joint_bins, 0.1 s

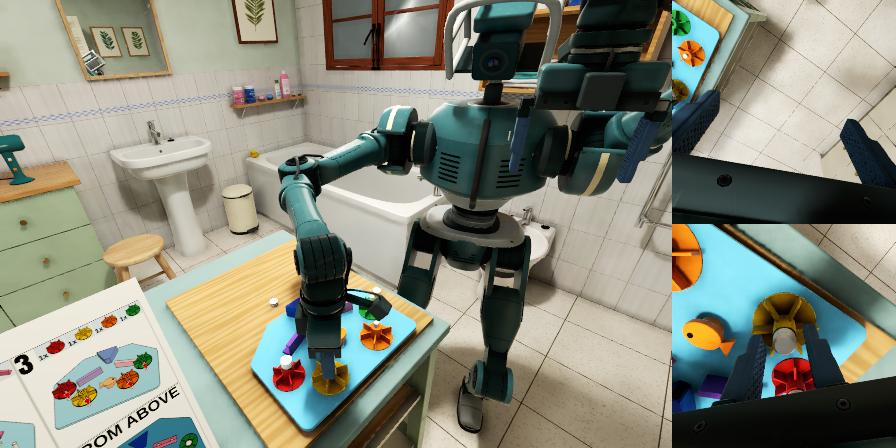R joints 85 26 -87 67 -95 89 -75, 579 -171 74, 0 0 -100, 91 42 0, 35. L joints 144 26 -112 88 -43 97 -124, 403 108 383, 0 0 -100, 0 100 0, 110. Torso joints 334. Base. Camera 885 11 527, -78 -40 -48, -43 90 -5

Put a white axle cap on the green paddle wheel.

131 130 129 130 130 131 128 81 128 128 128 128 128 128 128 255 128 128 128 128
